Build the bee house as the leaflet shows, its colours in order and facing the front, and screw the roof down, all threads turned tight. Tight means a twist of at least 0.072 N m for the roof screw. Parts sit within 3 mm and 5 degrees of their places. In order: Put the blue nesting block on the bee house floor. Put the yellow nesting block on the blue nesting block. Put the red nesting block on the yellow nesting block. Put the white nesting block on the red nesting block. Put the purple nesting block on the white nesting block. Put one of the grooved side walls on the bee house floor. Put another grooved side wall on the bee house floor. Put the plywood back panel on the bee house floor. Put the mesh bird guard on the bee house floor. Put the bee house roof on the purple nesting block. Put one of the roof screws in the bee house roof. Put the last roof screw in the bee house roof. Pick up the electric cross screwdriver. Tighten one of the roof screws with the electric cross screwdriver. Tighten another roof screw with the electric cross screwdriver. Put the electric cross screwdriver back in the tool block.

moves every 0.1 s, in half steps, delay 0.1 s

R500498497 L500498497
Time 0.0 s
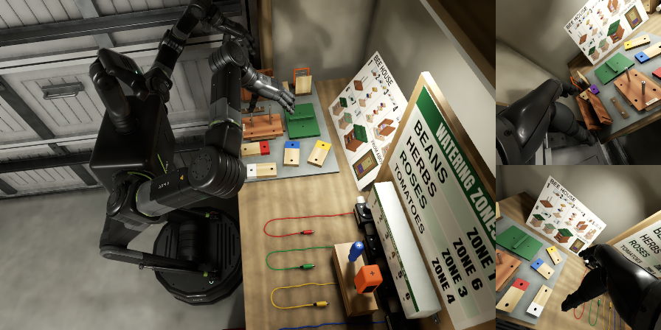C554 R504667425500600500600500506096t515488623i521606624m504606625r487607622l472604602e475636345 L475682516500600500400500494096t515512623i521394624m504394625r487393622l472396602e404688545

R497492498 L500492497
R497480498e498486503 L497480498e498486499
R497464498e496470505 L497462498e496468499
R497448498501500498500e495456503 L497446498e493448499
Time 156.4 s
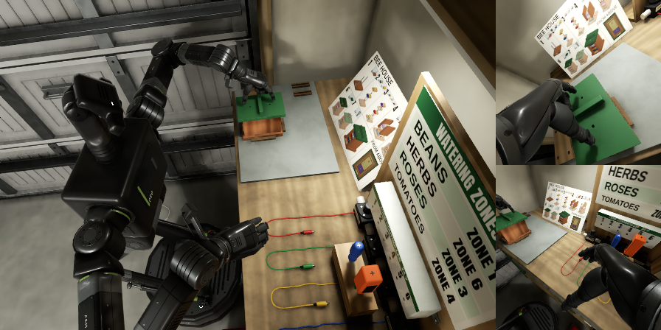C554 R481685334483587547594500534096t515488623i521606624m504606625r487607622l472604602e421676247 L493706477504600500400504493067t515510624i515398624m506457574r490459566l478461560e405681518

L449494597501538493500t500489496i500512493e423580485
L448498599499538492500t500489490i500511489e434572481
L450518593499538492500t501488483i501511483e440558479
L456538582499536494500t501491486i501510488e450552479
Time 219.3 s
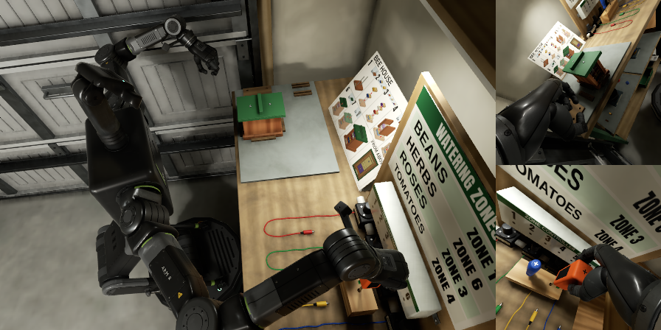C554 R562687307498600501600502508036t515520624i524570625m506571625r490543556l478542551e470664276 L445703512511599494413512547010t518471606i518436608m506457574r490460566l479461559e348682519

R499526502
R499542502
R500548500
R500544500
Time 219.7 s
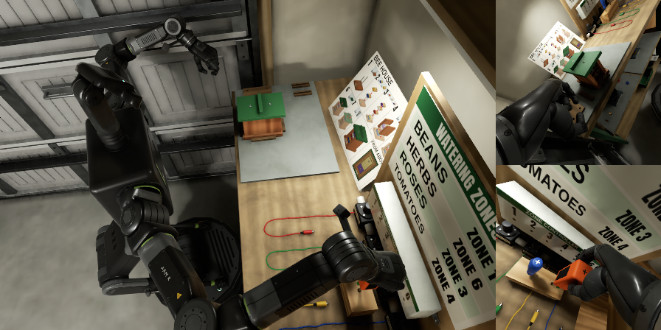C554 R561692307498600501600502508036t515520624i524570625m506571625r490543556l478542551e469665275 L445703512511599494413512547010t518471606i518436608m506457574r490460566l479461559e348682519

R500534500
R499522502
R499516502t502525493i499488497m499487495
R499508502t501509499i500496499m500496499
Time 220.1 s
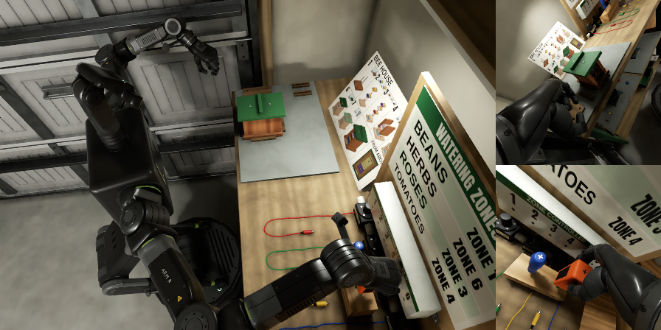C554 R562700307498600501600502508036t515520624i524570625m506571625r490543556l478542551e468668274 L445703512511599494413512547010t518471606i518436608m506457574r490460566l479461559e348682519

Rt500499500i500501500m500501500
Rt500499500i500502500
Rt500499500i500502500m500502500
Rt500499500i500502500m500502500
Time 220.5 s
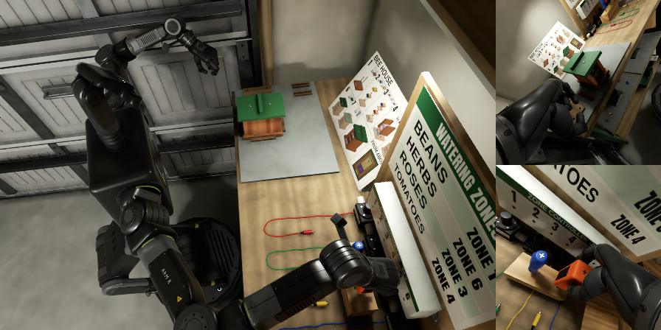C554 R561701307498600501600502508040t515517625i525572625m506572626r490543556l478542551e468668273 L445703512511599494413512547010t518471606i518436608m506457574r490460566l479461559e348682519

Rt500496500i500505500m500506500r500499501l500499501
Rt500492500i499510500m500510500r500499502
Rt500491500i499511500m500511500r500498506l501498505
Rt500494500r500499504l501499504
